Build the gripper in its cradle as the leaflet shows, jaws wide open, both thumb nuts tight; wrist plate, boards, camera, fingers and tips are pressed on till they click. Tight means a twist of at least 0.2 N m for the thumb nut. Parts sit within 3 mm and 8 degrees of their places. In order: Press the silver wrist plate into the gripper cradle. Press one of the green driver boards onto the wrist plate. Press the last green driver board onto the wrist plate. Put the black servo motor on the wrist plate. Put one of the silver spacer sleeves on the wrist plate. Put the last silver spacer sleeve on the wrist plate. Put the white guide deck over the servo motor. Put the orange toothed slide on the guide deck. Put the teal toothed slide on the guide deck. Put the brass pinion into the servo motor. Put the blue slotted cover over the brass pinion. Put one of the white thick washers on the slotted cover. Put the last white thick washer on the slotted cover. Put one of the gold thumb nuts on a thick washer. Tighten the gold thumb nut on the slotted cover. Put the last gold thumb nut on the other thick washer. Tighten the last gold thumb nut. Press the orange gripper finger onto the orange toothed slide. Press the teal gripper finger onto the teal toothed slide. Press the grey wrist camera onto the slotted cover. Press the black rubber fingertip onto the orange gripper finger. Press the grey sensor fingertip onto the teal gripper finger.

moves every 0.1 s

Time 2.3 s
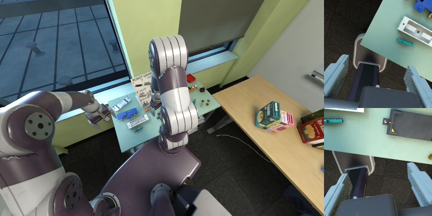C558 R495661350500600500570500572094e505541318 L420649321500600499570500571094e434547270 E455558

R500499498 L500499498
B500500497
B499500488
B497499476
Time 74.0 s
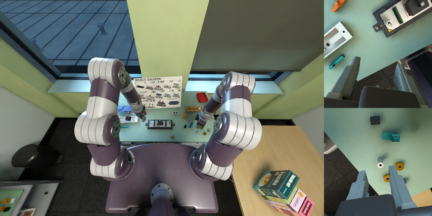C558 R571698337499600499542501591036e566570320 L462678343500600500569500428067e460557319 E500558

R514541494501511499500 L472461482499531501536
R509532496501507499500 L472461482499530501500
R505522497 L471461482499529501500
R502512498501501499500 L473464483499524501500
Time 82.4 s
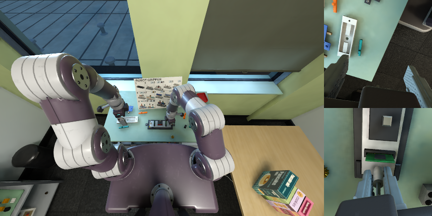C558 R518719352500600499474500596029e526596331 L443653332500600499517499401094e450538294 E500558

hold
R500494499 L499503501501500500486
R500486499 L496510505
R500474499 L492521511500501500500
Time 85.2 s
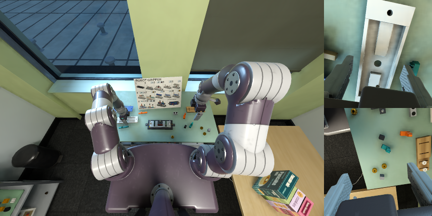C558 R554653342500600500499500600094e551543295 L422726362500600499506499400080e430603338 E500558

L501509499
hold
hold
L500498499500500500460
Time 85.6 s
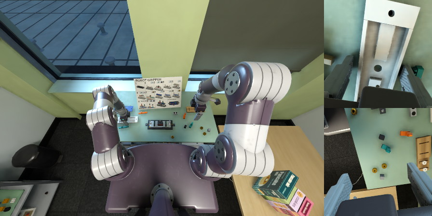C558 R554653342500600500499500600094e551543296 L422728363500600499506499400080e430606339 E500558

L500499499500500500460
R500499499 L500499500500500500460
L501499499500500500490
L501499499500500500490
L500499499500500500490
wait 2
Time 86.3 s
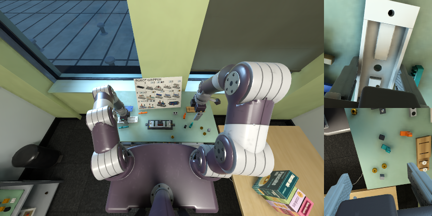C558 R554653342500600500499500600094e551543296 L422728363500600499506499400060e430606339 E500558

hold
hold
hold
hold
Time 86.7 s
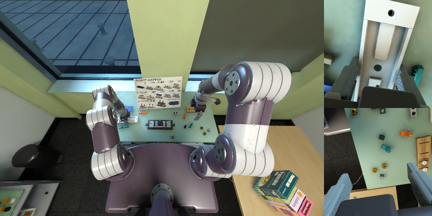C558 R554653342500600500499500600094e551543296 L422728363500600499506499400060e430606339 E500558

hold
L501499499
hold
hold
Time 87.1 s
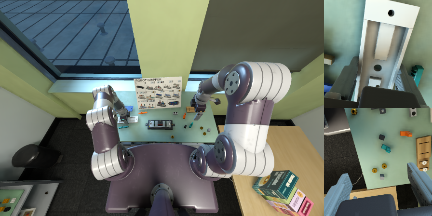C558 R554653342500600500499500600094e551543296 L422728363500600499506499400060e430606339 E500558

L502492500
L505484502
L511477507
L519472512
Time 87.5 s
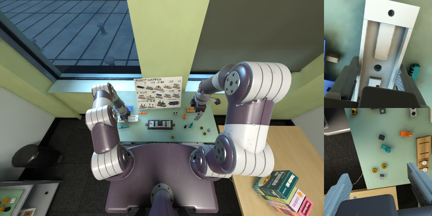C558 R554653342500600500499500600094e551543295 L424723364500600499506499400060e432601339 E500558

L529465517
L538462519500501500500
L544461518
L548460515500502500500
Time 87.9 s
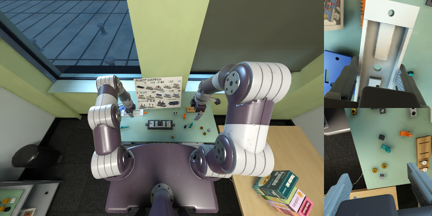C558 R554653342500600500499500600094e551543295 L439708372499600500505500400060e443589339 E500558

L551461510
L552463504500501499500
L553465498500501499500
L554468493500502499500
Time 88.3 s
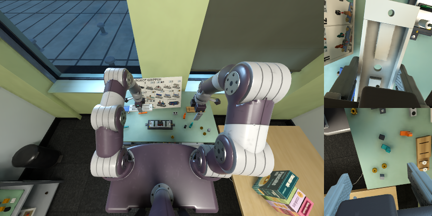C558 R554653342500600500499500600094e551543295 L460693374499600500503500400060e458577336 E500558

L555472485
L555478478499501499500
L553487470499502499500
L549498464
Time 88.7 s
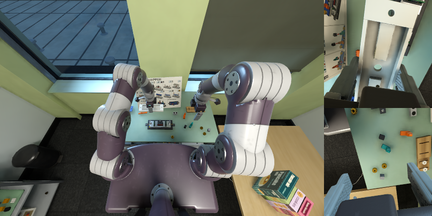C558 R553653342500600500499500600094e551543296 L483684366499600500501500400060e472568329 E500558

L541515462
L531528466
L519534476500501499500
L509533487
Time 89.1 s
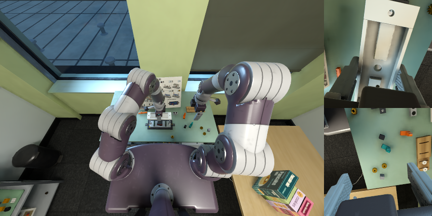C558 R553653342500600500499500600094e550543296 L496694353499600500500500400060e483573327 E500558

L503526494
L500518497500500500500
L499509497
hold
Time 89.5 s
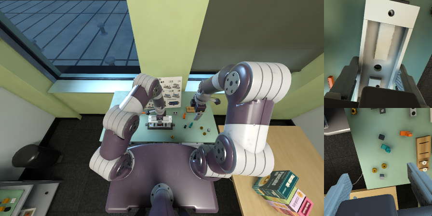C558 R553653342500600500499500600094e551543295 L497702352499600500499500400060e486580328 E500558

L500499499
hold
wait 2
L499499499
hold
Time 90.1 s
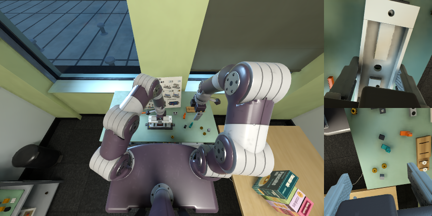C558 R553653342500600500499500600094e551543296 L497702352499600500499500400060e486580329 E500558

L498499499
hold
hold
hold
L499501498
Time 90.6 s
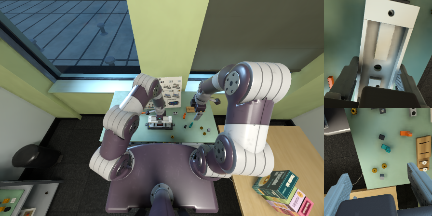C558 R553653342500600500499500600094e551543296 L497702352499600500499500400060e486580329 E500558

L499503498
L499503498
L499501499
L499501499
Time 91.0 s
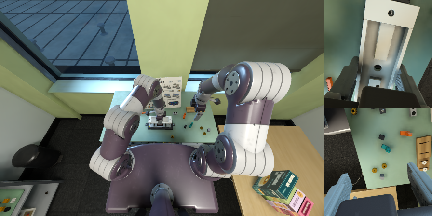C558 R553653342500600500499500600094e551543296 L497704351499600500499500400060e486581329 E500558

L500501499
L500503499
L500506499
L499507499
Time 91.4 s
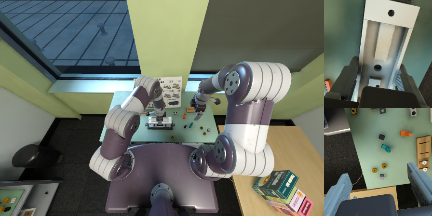C558 R553653342500600500499500600094e551543296 L497706351499600500499500400060e486583330 E500558

L499506499
hold
hold
hold
hold
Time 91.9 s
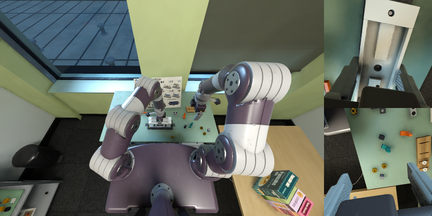C558 R553653342500600500499500600094e551543296 L497708351499600500499500400060e486584330 E500558

L500502499
L500506499
L499508499
L499507499
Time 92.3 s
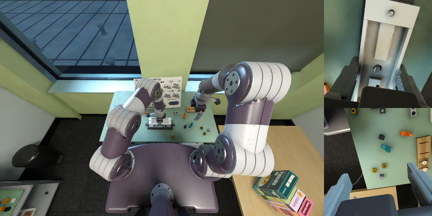C558 R553653342500600500499500600094e551543296 L497711351499600500499500400060e487587331 E500558

L499506500
L500506499
hold
L499500499
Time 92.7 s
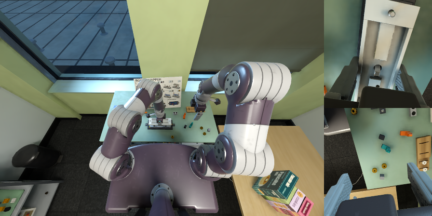C558 R553653342500600500499500600094e551543296 L497713351500600500499500400060e487589331 E500558

hold
hold
L499500499500500500512
hold
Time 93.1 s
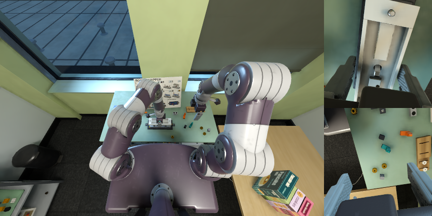C558 R553653342500600500499500600094e551543296 L497713351500600500499500400072e487589331 E500558

hold
L500499500
L500498499
L500491499
L498481500
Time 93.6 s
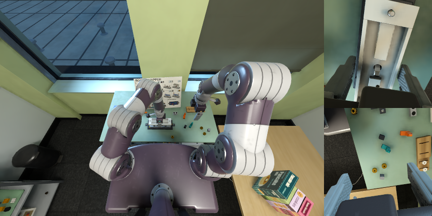C558 R553653342500600500499500600094e551543296 L497712351500600500499500400072e487588331 E500558

L491470505500499500500
L481465512500498500500
L466474523500497500500
L453488531500495500500
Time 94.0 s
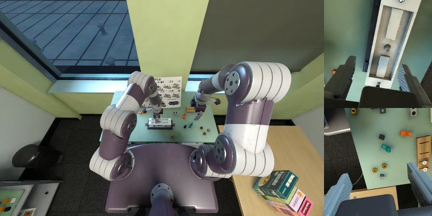C558 R553653342500600500499500600094e550543296 L489700357500600500502500400072e479578331 E500558

L446502536499494500500
L446511536500494501460
L448517535500495501460
L452519532501495501460
